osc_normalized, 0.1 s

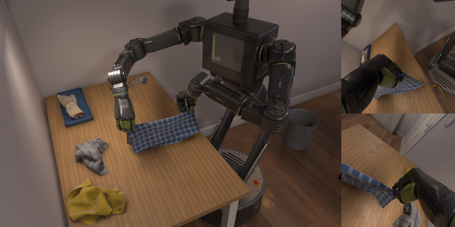R 569 -123 920, 1 1 -100, 48 88 1, 0, tips 14 33 124, 23 48 125, 3 47 125, -13 47 121, -28 49 109. L 309 -32 921, 0 2 -100, 25 97 2, 0, tips 15 -38 125, 22 -53 126, 4 -51 127, -13 -47 122, -28 -49 109. Base. Camera 1067 644 1672, -55 -58 -60, -71 71 -4

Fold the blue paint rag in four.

[-0.021, -0.049, -0.037, 0.032, -0.021, -0.006, 1.00, 0.000, 0.000, 0.000, 0.000, 0.000, 0.000, 0.000, 0.000, 0.000, 0.000, 0.000, 0.000, 0.000, 0.000, 0.000, -0.017, -0.047, -0.039, 0.044, -0.005, -0.007, 1.00, 0.000, 0.000, 0.000, 0.000, 0.000, 0.000, 0.000, 0.000, 0.000, 0.000, 0.000, 0.000, 0.000, 0.000, 0.000, 0.000, 0.000, 0.000]
